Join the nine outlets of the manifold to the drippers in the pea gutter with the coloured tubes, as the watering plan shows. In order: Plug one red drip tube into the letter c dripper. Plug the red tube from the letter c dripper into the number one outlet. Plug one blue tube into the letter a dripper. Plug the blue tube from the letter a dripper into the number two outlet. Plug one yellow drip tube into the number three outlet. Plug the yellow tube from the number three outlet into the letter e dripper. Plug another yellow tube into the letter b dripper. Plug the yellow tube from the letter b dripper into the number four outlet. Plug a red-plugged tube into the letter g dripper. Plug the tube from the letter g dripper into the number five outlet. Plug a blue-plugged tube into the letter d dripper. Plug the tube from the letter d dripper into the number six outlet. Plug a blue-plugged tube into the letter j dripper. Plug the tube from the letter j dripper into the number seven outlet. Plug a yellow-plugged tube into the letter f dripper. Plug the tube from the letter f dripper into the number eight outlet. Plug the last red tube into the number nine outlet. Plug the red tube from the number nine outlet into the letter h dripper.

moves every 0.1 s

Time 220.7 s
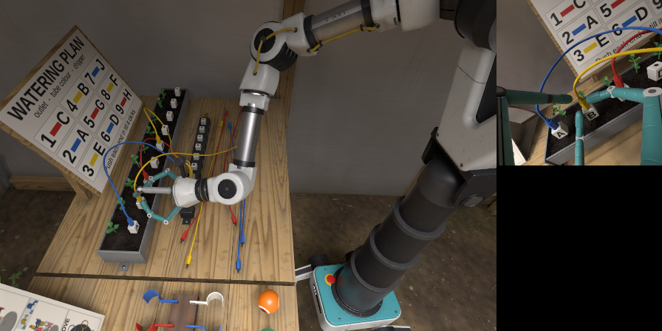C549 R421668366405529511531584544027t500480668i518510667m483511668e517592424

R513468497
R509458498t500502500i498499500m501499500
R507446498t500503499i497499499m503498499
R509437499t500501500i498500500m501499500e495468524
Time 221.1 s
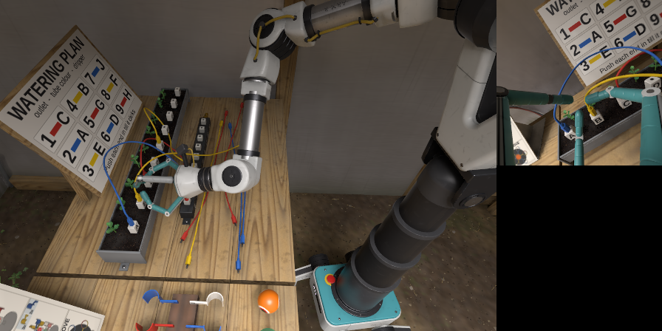C549 R424655365405530511531584544022t500483667i515509667m485509667e516587429

R512435501498497499500e499462533
R517440506495492496500i500500501
R525457514488483491500
R533475523483476487500
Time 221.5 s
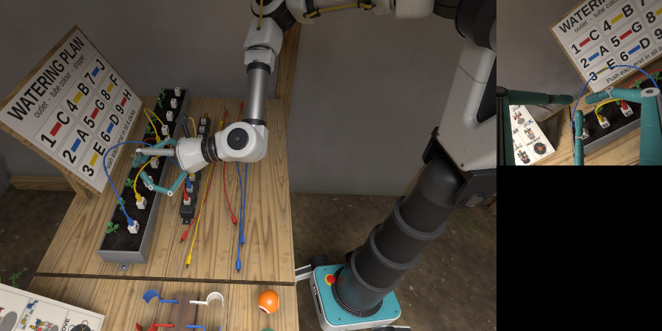C549 R429639367406535499532585541023t500482668i515509668m484509667e517575442

R542490530480470484500
R548498535481469483500
R554503539486470484500
R558507543492472485500
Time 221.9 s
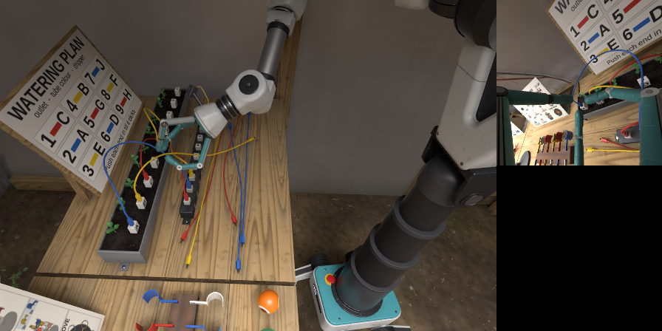C549 R443638375419546464534587535023t500482668i515509668m484509667e537564468

R560513545500474485500
R558518547505475486500
R551520543508478487500
R544520539510481488500
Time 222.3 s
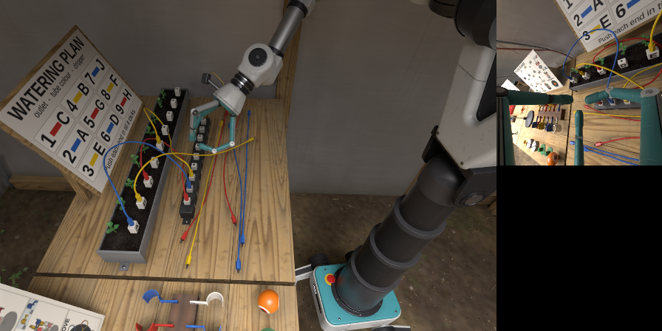C549 R462645388437558448536581547023t500482668i515509668m484509667e558557482

R537518534511484489500
R533517532511487490500
R532518533512488490500
R531521536513490490500
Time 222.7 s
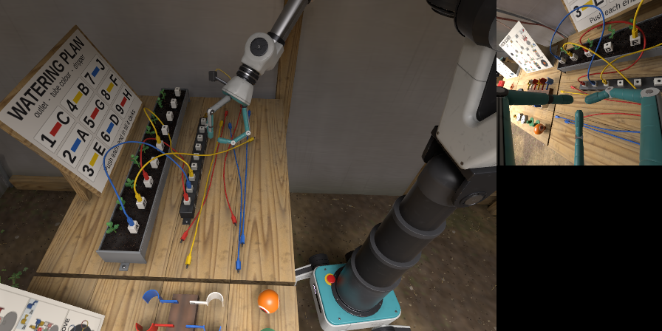C549 R473651399452570447536571561023t500482668i515509668m484509667e563549485

R531527543516491488500e514495504
R530534551518493487500e514504504
R529539558521494485500
R529541561522495485500
